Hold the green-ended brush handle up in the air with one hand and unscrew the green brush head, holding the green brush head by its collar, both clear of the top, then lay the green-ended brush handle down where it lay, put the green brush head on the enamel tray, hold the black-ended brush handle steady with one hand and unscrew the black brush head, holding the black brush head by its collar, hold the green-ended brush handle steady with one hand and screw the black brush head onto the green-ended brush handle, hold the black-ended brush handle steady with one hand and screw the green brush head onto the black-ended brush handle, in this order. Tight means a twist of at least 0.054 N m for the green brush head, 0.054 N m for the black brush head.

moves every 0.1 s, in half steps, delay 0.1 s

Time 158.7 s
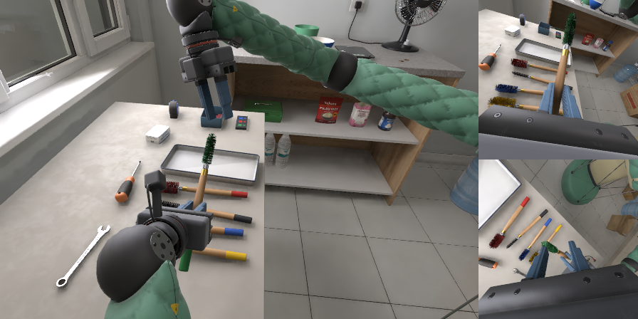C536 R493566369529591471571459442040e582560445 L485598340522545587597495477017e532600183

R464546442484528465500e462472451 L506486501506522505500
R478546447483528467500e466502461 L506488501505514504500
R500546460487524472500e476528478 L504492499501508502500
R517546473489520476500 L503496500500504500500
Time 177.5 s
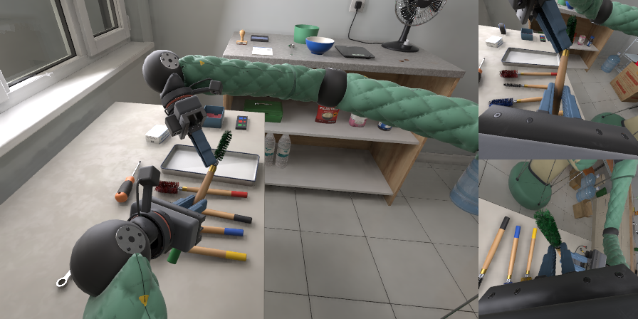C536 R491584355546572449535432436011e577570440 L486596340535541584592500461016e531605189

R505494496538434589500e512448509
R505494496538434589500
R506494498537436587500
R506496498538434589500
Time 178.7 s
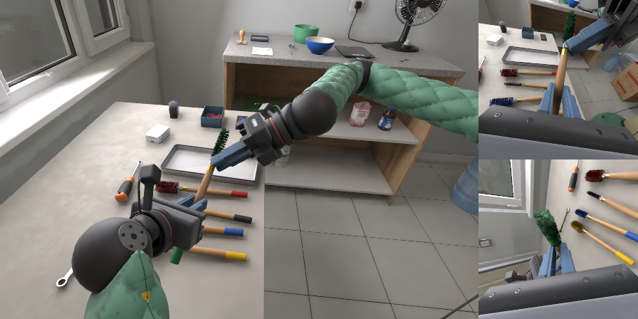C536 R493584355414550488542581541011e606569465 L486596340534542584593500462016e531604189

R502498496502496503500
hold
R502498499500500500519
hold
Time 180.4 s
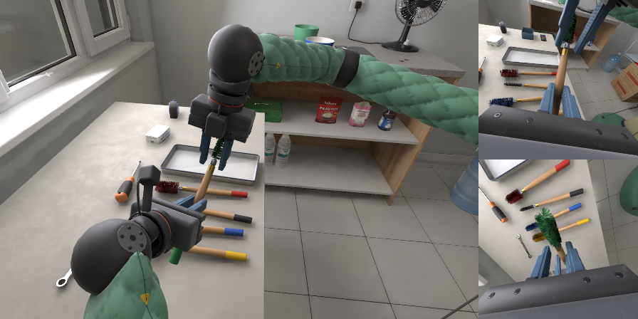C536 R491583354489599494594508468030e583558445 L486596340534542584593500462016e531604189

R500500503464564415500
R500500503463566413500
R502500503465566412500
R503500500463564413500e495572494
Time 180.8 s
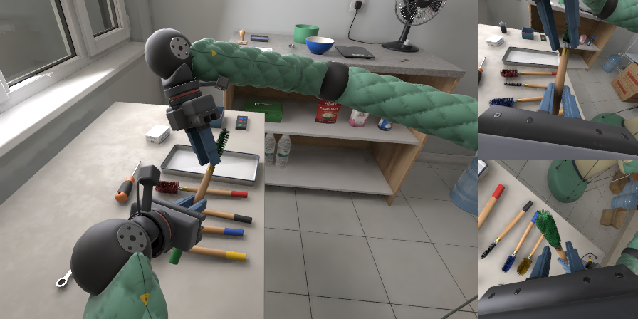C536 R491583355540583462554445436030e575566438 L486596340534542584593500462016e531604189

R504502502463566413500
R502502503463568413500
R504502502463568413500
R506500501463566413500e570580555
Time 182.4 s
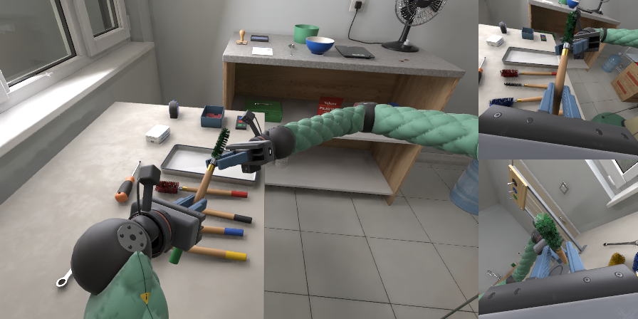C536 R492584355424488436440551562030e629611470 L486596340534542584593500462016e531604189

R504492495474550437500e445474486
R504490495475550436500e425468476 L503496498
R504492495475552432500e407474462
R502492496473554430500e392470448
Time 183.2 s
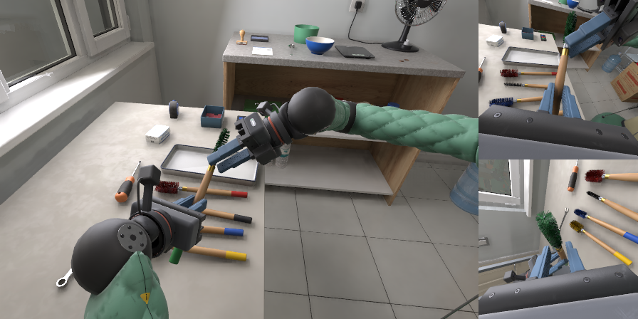C536 R492584354419558491552577537030e599602455 L486596340534542584593500462016e531604190

R503492498495512484500
L503496500
hold
hold
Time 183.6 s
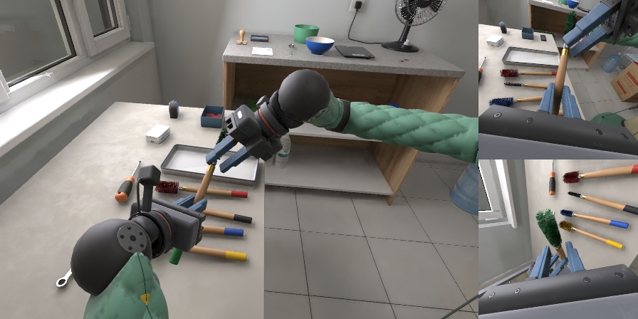C536 R493583354429570497567570526030e593599451 L486596340534542584593500462016e531604189

hold
R500498500 L502496499
R497498500501500502470
R497498500
R500498500
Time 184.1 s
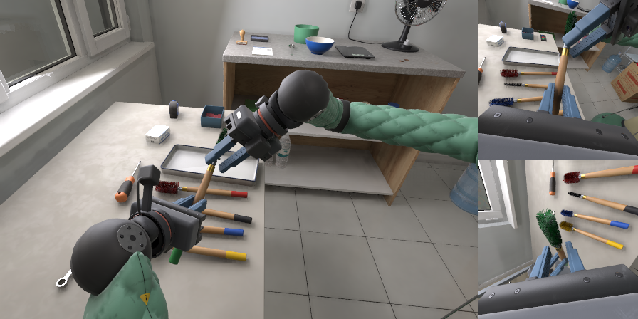C536 R492583354428570497567570526030e592599451 L486596340534542584593500462016e531604189

hold
hold
hold
R502496499501498502500
R502498499507486517500
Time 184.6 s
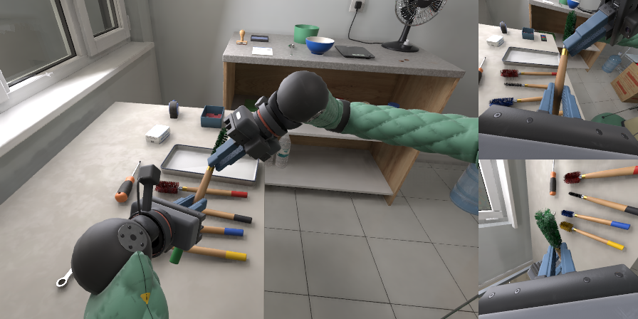C536 R492584354428570497567570526011e593599451 L486596340534542584593500463016e531604189

R503498500515472537500
R502500503522460556500e581538549
R504498505525450568500 L504496499
R504500502530446575500
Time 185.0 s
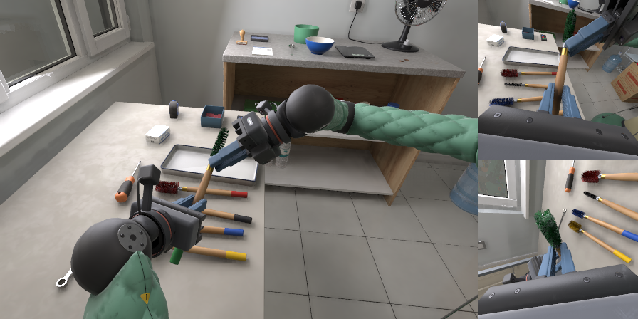C536 R492584354416552489544579542011e602603457 L485596340534542584593500463016e531604189

R504500502530446575500e602538544
R503500500529448570500
R503502500528450569500e569538519
R503500500527452567500 L502496496
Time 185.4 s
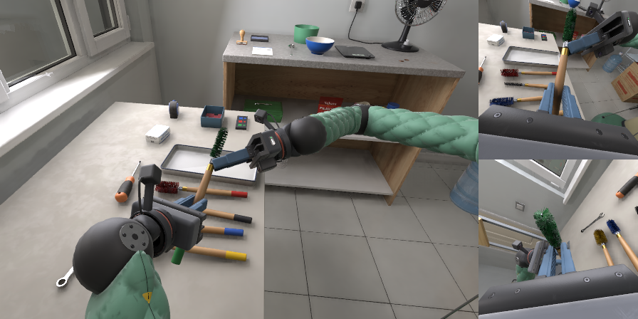C536 R492584354409511461482575563011e623610467 L486596340534542584593500463016e531604189

R501500502527452567500
R500498500527452567500
R500500500528450571500
R500500500528450571500
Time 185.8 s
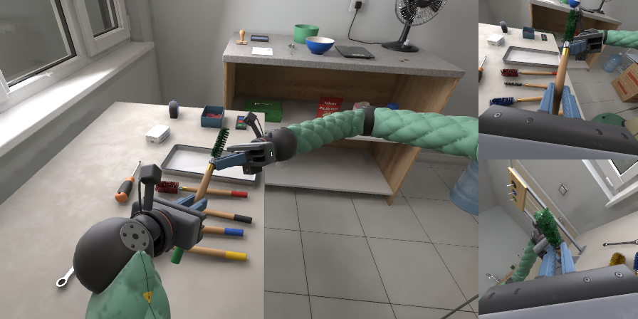C536 R492584355430481431430541559011e629612469 L486596341533542584593500463016e531604189

R500500500531448572500
R500498500532448573500
R499496498534444579500
R500496497535444581500
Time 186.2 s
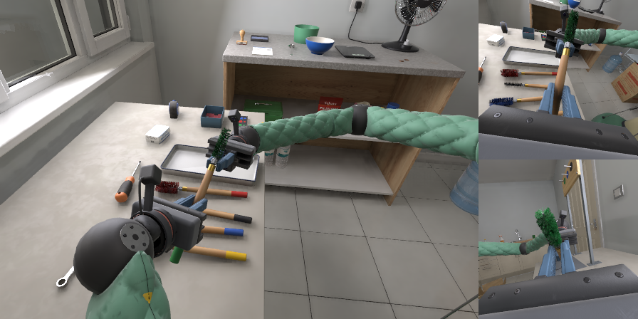C536 R492585355474472407405487530011e618609465 L486596341534542584593500463016e531604189

R499494496537440584500e373456429
R499494496540436588500
R499492496541436589500
R501492494539436590500
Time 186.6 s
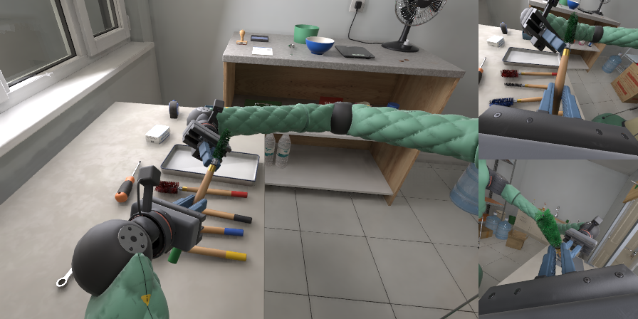C536 R491585356526497404428433482011e595601452 L486596340534541585593500463016e531605189

R502490496541436592500 L503496500
R504492495539436590500
R504492495539434590500e446416453
R504494495538436589500
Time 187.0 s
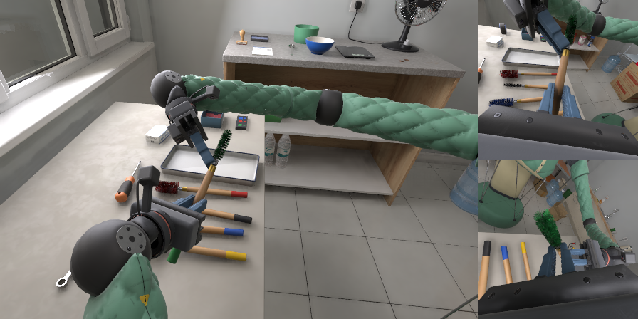C536 R491584355551548429497418442011e578585440 L486596340535541584592500462016e531605189

R504492495539434590500
R505494496539434590500
R505494496538436589500
R503494498538436589500
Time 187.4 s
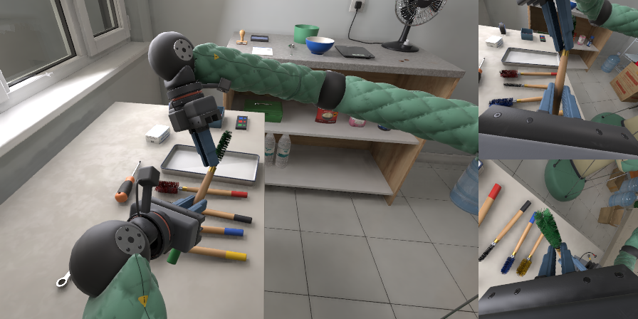C536 R491584355530590469568457440011e576571439 L486596340535541584592500461016e531605189

R504496499538434589500
R506496498538434589500
R506496498538436589500e560506558 Le497504512
R506496498538436589500
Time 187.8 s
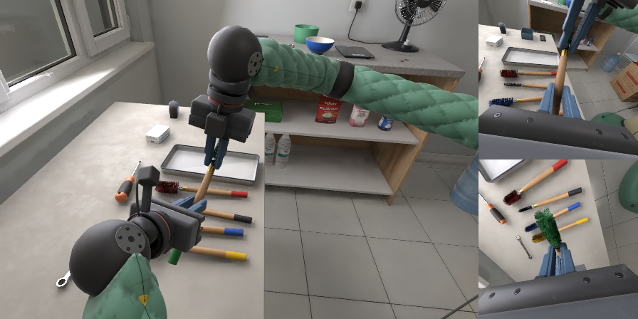C536 R492584355475597497594524477011e585566448 L486596340535541584592500462016e531604190

R504498499537436587500
R504500499535436584500
R504498499529450566500e568564545
R506500498520466545500
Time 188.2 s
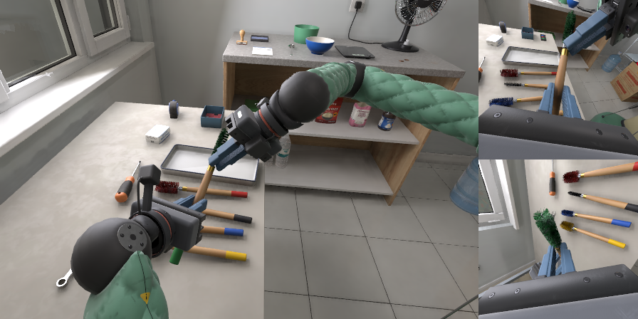C536 R492584355423564495560575528011e601572461 L486596340534542584593500462016e531604190

R502500496509482523500
R502498496 L499494496
hold
R503498498500500500500 L502496496
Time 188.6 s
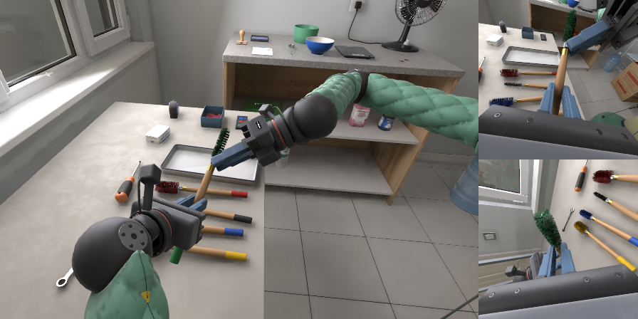C536 R493584355413547487538582543011e608578466 L486596340534542584593500462016e530604190

R502498499
L502496499
hold
hold
hold
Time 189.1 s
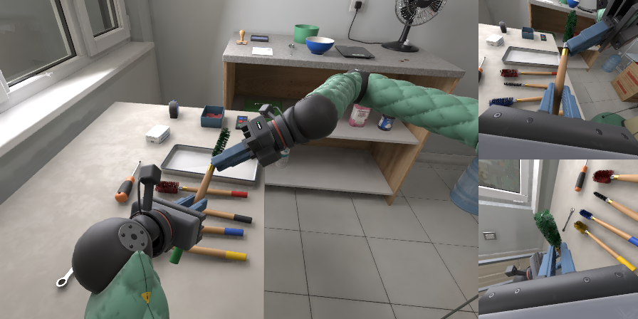C536 R493584355413547487538582543011e608578466 L486596340534542584593500462016e530605190

R502498496
hold
hold
R500498497500500500519
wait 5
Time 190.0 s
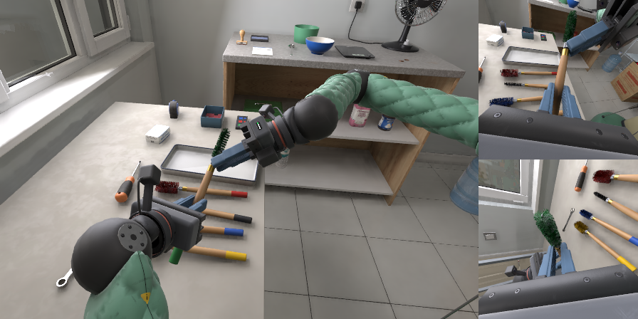C536 R493584354413547487538582543011e608578466 L486596340534542584593500462016e530604190

hold
hold
hold
R500494497498508487500
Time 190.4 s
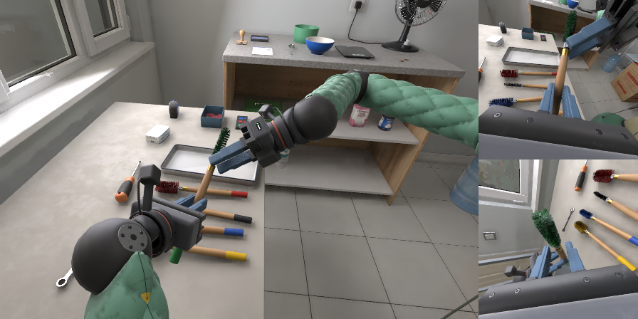C536 R493584354413547487538582543030e608578466 L486596340534542584593500462016e531605190

R499492496493520468500
R497490492481536444500
R498492494473554426500
R499494496468564417500 L500498497
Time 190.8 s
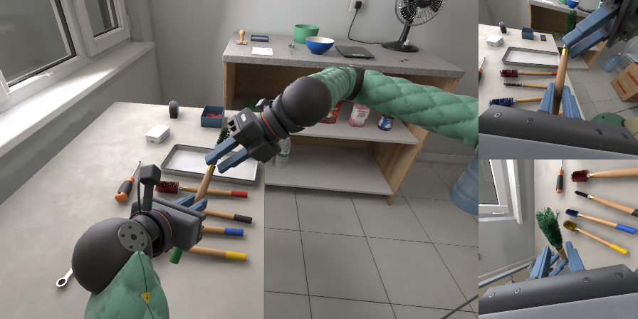C536 R492583354428569496566570526030e600573461 L486596340534542584593500462016e531605190

R499494496466566413500e410472422 Le500506510
R499494498463568410500
R500494500463568410500e436470438 Le500508510
R500498500463568410500e456454450 L503496500
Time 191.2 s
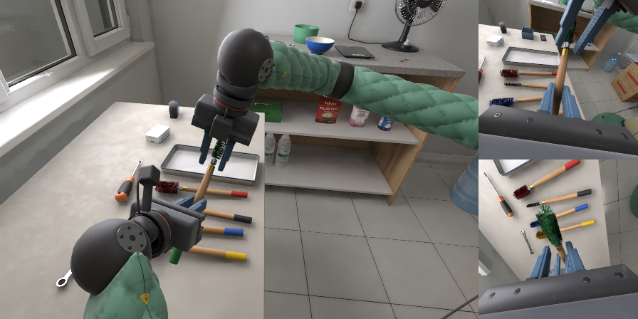C536 R491583354483598497595516474030e583567446 L486596340534542584593500462016e531605190

R500494503464566415500e462474456 Le497500510
R500496503464566415500
R501498502464566415500
R502502503463566413500
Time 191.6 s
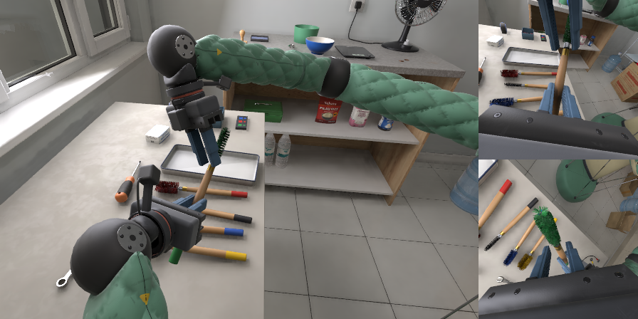C536 R490583354536588468562452438030e576562438 L486596340534542584593500462016e531604189

R502502503463566413500 L503496500
R502502503463566413500e515576514
R504500502464566415500
R506502501463568413500
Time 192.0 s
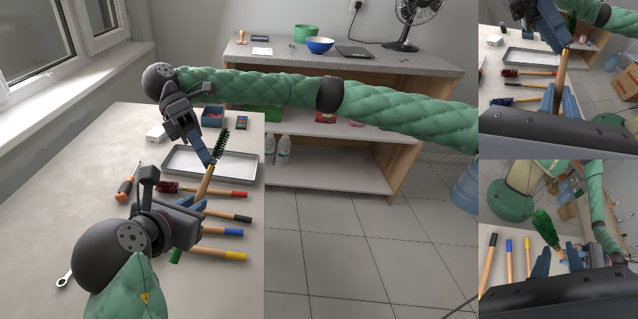C536 R490583355553544428489419442030e577576440 L486596340534542584593500462016e531604189

R506502501463568413500
R506502501463568413500
R506500501463568413500
R506500498464566417500e606556563
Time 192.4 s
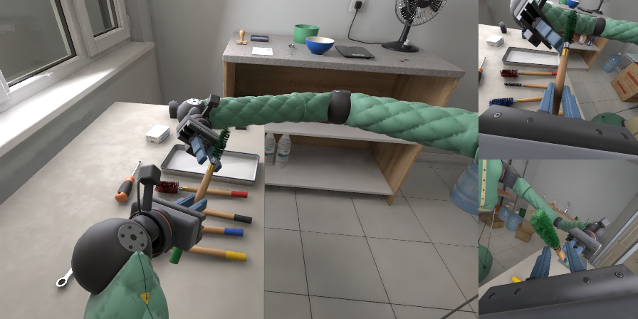C536 R491584355523496403422440484030e593592453 L486596340534542584593500462016e531604189

R506500498466564421500
R508500497467562422500
R506500495468558427500 L500498497
R506500495469558428500
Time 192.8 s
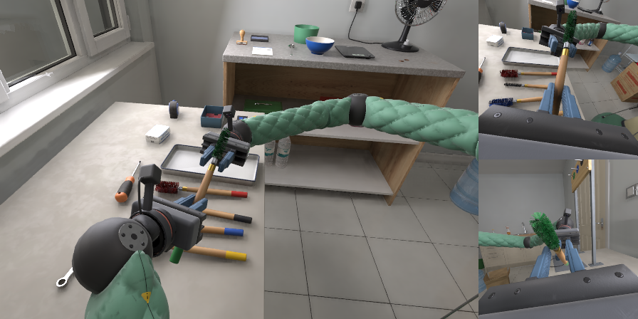C536 R491584355470475408405494532030e616600466 L486596340534542584593500462016e531604189

R506498495472554431500
R508498494474552435500
R507498492475550436500
R507498492475550436500e490548480
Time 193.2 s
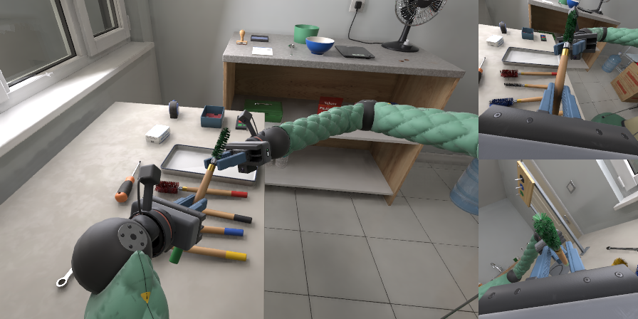C536 R491584355428485432434545560030e628607470 L486596340534542584593500462016e531604189

R508496494476548438500e468498487
R506490495475550436500e446468488
R504492495474552435500e425468476
R504492495474552435500e407472462
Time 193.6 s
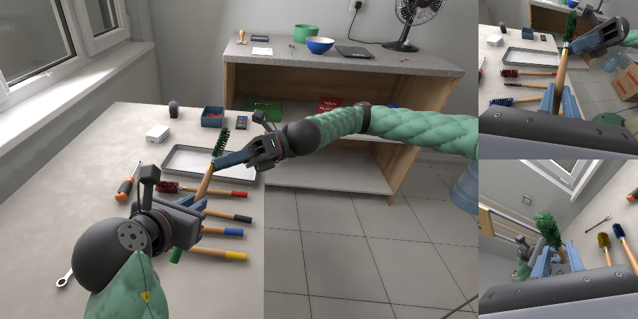C536 R492584354409514462485576563030e624609468 L486596340534542584593500462016e531604190

R504492495473554430500e392470448
R502492493473556426500e381464436
R502490493476550433500e391462436
R504492495481540447500e415468446
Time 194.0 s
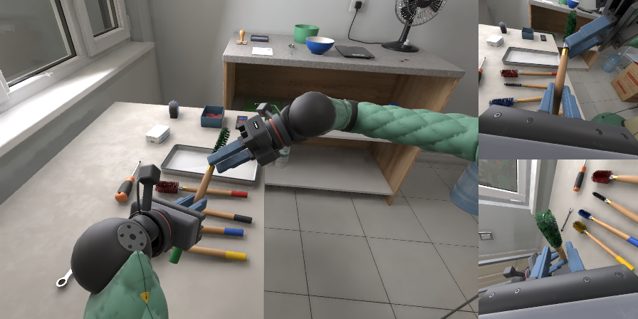C536 R492584354417554489546579541030e604602458 L486596340534542584593500462016e531604190

R503492498488526467500e446486460
R503494498497512485500e475498479
L504496499
R503496500500500500500
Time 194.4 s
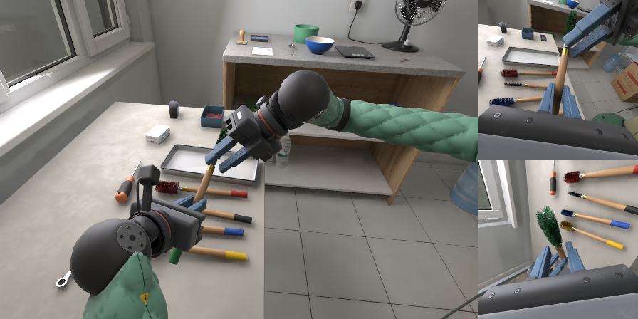C536 R492583354428570497567570526030e593598451 L486596340534542584593500462016e531604189

hold
R500498500500500500500
R498498501502500499470
R498498501 L502496499
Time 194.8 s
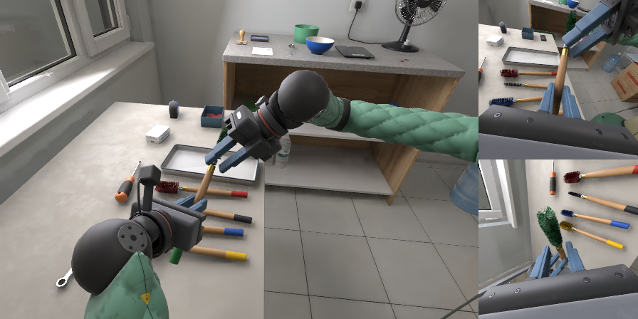C536 R492583354429570497567569526030e593598451 L486596340534542584593500462016e531604189

hold
hold
R502496499501500502500
R502496499505490514500
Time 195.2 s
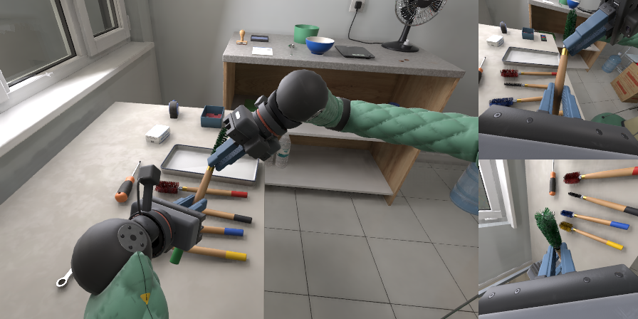C536 R492583354429570498567569527011e592598451 L486596340534542584593500462016e531604189

R502498499513478530500 L502498499
R501500502520462550500e570534545
R502500503526450565500
R502500503529446573500e609546556
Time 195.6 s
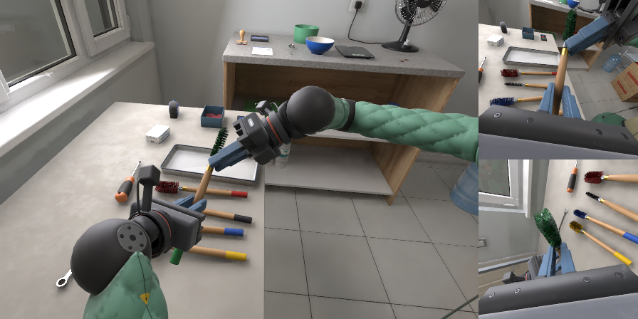C536 R492584354415551488541580545011e600601456 L485596340534542584593500463016e531604189

R504498502529446573500 L504494499
R503500500527448570500
R503502500527450567500 L503498498
R500502500527450567500e550534510
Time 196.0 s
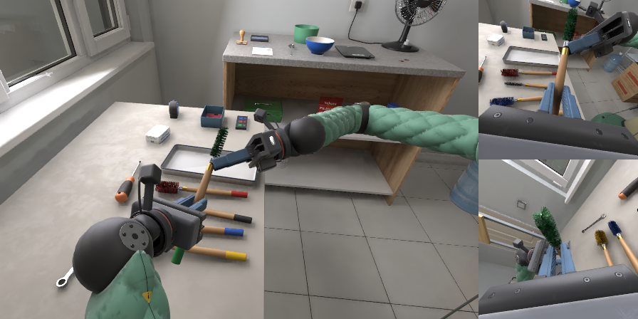C536 R492584354409509459479574564011e621608467 L486596340534543584593500463016e531604189

R500500500527452567500 L502496496
R500500500527452570500
R500498500528450569500
R502498499528450569500
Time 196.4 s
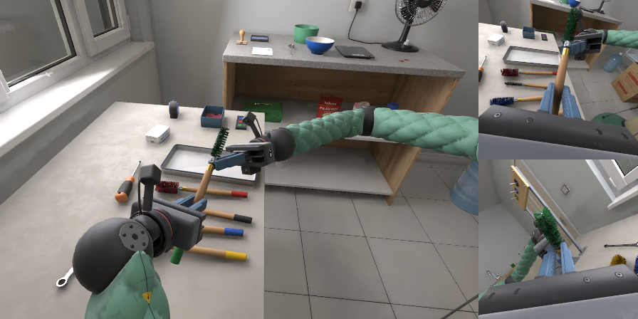C536 R492584355432480430429539558011e629612469 L486596340533542584593500463016e531604189

R500498500531448572500
R499500498532446573500
R499498498534444577500
R498496497534444579500
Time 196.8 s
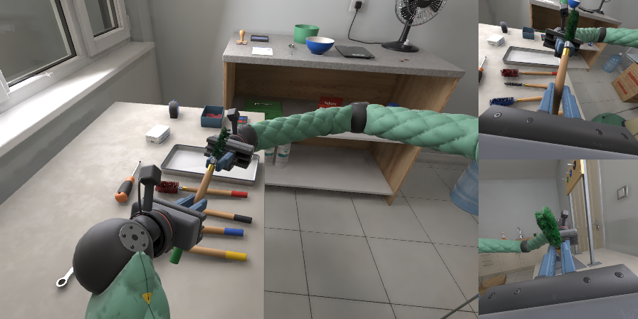C536 R492585355477474406405485528011e619607466 L486596340534542584593500463016e531604189

R499494496537440584500
R499494496540436588500 L503496498
R501492494539434590500
R501492494538436589500
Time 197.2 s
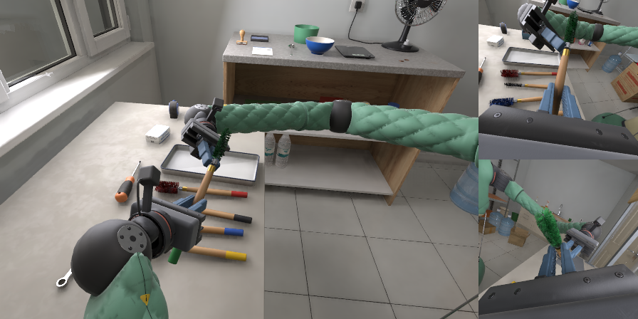C536 R491585355528500404430432479011e597600454 L486596340534541584593500462016e531604189

R502492493539434590500
R502492493540436588500 L503496500
R502492493539434590500
R504492495538434589500e457424462
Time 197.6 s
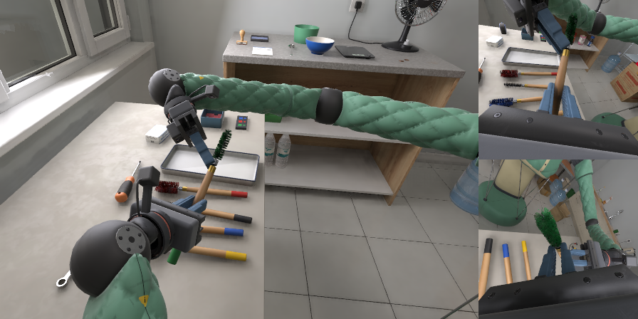C536 R491584355552551431500419441011e579585440 L486596340535541584592500462016e531604189

R504492495538436589500e479430481 Le497502512
R504492495538436589500
R505494496538434589500
R505496496537434587500
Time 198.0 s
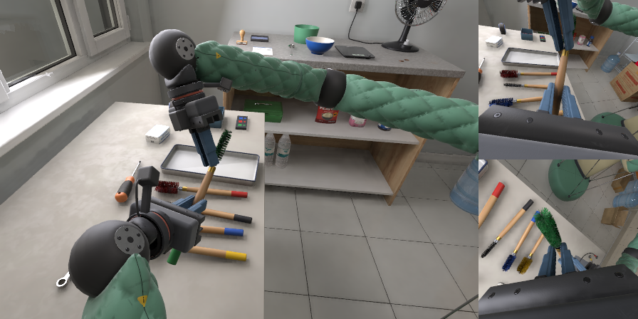C536 R491584354527592472571461441011e576570438 L486596340535541584592500461016e531604189

R503496498537436587500
R503496498538434589500
R506496498538434589500
R506498498536436585500
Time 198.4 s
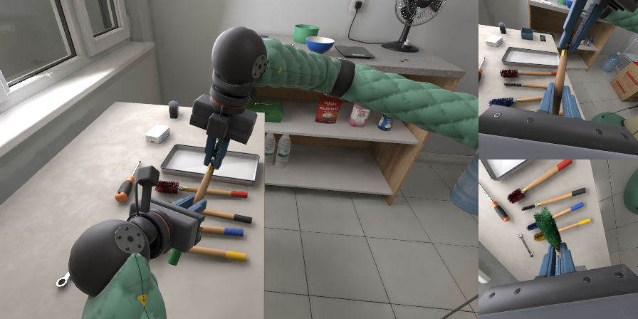C536 R492583354471596499594528480011e583565447 L486596340535541584592500462016e531604189

R504498499536436585500e575530564
R504500499536436585500
R506498498531446572500e575564551
R506498498525458554500 Le500510513
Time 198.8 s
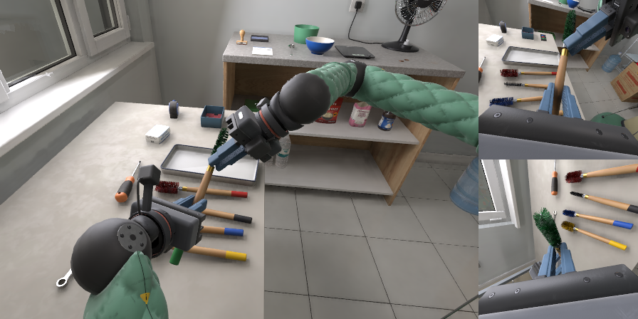C536 R492584354422562495558575530011e599570460 L486596340534542584593500462016e530604189

R502498496514476529500
R502504496506490511500 L500502497
L499492496
hold
